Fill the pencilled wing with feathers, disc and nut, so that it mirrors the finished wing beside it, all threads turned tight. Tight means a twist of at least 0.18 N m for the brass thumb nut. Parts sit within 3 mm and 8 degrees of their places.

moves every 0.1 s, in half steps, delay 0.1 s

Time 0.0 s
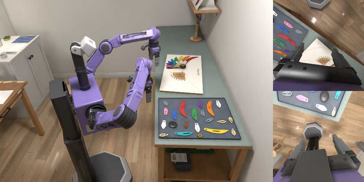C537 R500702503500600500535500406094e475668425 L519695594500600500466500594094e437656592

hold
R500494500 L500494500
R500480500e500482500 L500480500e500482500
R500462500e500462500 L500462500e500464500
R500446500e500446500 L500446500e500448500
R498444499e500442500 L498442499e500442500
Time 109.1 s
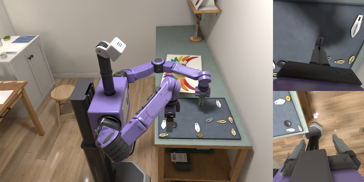C537 R527691434500600500491500400094e471657374 L594746538501600500596499472005e523692588

L454494658501560503500
L454498658502560501500
L454500658500558500500e416506586
L453500660500558500500e418510576
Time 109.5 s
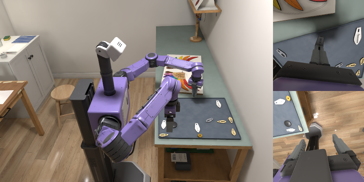C537 R527691434500600500491500400094e471657374 L587745562501600500582500443005e511691603

L453502660502558501500
L454500658502558501500
L456500659502558501500
L456500659502560501500
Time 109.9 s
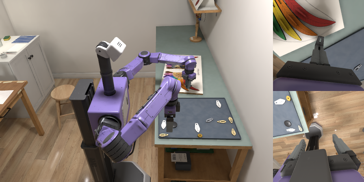C537 R527691434500600500491500400094e471657374 L581745587501600500561499421005e499692613

L456500659500560500500
L454502658500560500500
L454500658500558500500
L455500656502558501500
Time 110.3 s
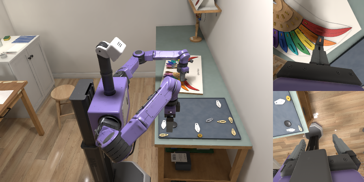C537 R527691434500600500491500400094e471657374 L574745612501600499533499406005e489694618

L455502656502560501500
L457504652502558501500
L459510647502556501500
L462518633502550501500
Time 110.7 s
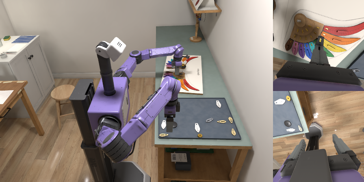C537 R527691434500600500491500400094e471657374 L567745639500600499499499400005e485695619

L466526615502544501500
L473534591502534501500
L482540569501526498500
L490540544501516498500
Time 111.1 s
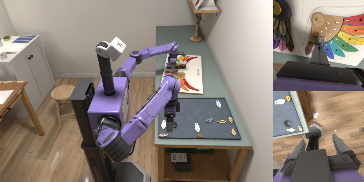C537 R527691434500600500491500400094e471657374 L562750655500600500479500402005e486695619

L495536524
L497526510
L498516504
hold
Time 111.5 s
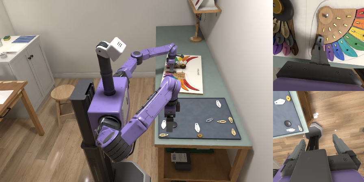C537 R527691434500600500491500400094e471657374 L561755658500600500475500403005e487696619

hold
hold
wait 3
L501504498
L501508498
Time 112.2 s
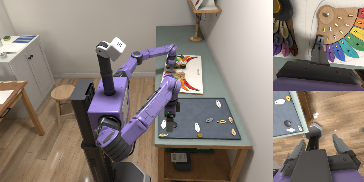C537 R527691434500600500491500400094e471657374 L561756658500600500475500403005e487696619

L501512498
L501512498
hold
hold
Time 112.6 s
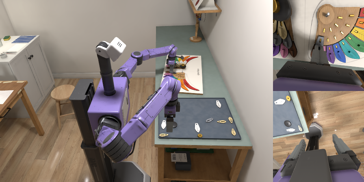C537 R527691434500600500491500400094e471657374 L562757658500600500475500403005e487697619

hold
hold
L498500499500500500511
hold
hold
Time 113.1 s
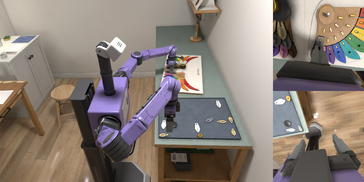C537 R527691434500600500491500400094e471657374 L561757658500600500475500403016e487697619

L500500500
L500496500
L500478500
L499458493500498500500
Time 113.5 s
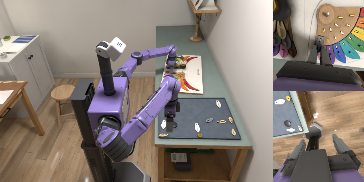C537 R527691434500600500491500400094e471657374 L561756658500600500475500403016e487697619

L493442463500480500500
L485440426500460500500
L477450388500438500500
L469466363500422500500
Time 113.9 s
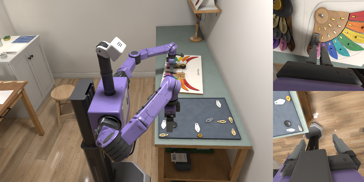C537 R527691434500600500491500400094e471657374 L560748649501600500491500400016e480697621

L465480347499414502500
L464490340499410502500
L464496338499408502500
L464500338499408502500
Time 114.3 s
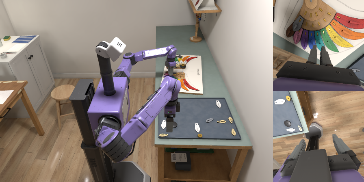C537 R527691434500600500491500400094e471657374 L554746622500600501542501409016e471701623

L462500337498408499500
L462502337497408501500
L462500337497406501500
L464500338497406501500
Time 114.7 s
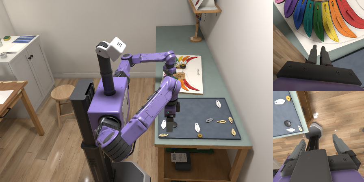C537 R527691434500600500491500400094e471657374 L549746601501600501576500435016e469702623

L464502338497408501500
L464504338497408501500
L465508345497412501500
L465516354497418501500
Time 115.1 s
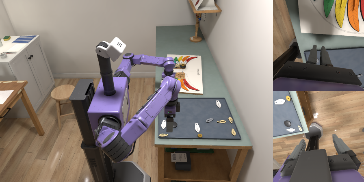C537 R527691434500600500491500400094e471657374 L543746573501600501599499484016e474699623

L469524371497428501500e561472485
L473534391497438501500e557482483
L479540414497452501500
L484544437497464501500
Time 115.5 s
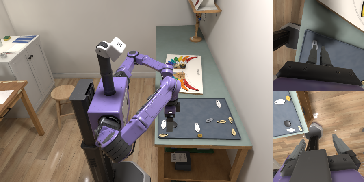C537 R527691434500600500491500400094e471657374 L539750558501600501599499514016e483695620

L491540460
L494534479
hold
hold
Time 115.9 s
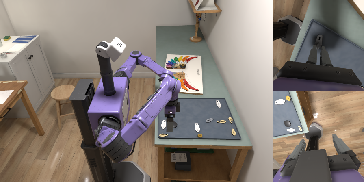C537 R527691434500600500491500400094e471657374 L538756553500600500597500523016e486695619

hold
hold
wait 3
L500512500
L501522498
